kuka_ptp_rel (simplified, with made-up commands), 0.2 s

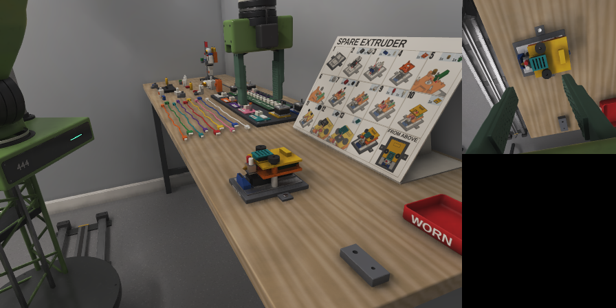R joints 6 30 109 0 40 53, 779 -72 186, 1 0 -100, 86 52 0, 60. Torso joints 597. Base. Camera 846 -644 317, -21 90 -38, 98 20 -7

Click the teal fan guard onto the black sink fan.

END
